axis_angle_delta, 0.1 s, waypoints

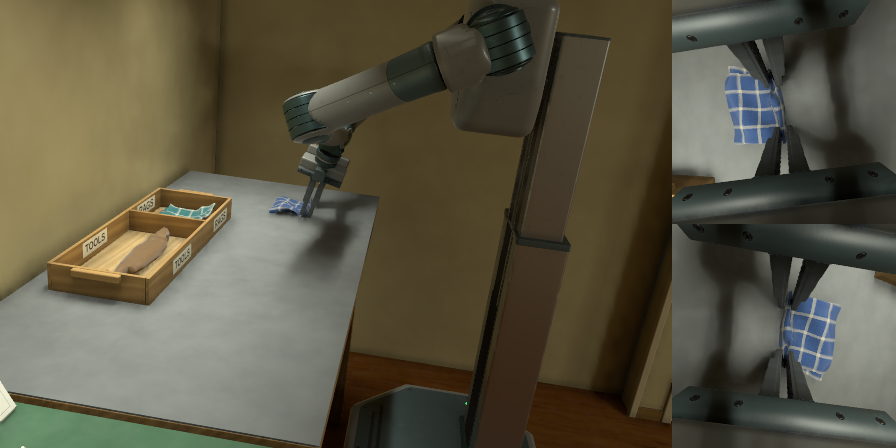R 487 -303 17, 27 14 -95, 96 0 27, 10. L 481 -205 17, 26 -14 -96, -97 0 -26, 11. Base. Camera 224 1503 604, 9 -94 -34, -99 -13 10

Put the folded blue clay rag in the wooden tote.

right position: 0.4 -0.1 -0.2; rotation: 0.01 -1.00 0.00 5.2; gripper: 0.6
left position: 0.5 -0.1 -0.2; rotation: -0.04 -1.00 -0.01 5.5; gripper: 0.5
base: 0.0 0.0 0.0
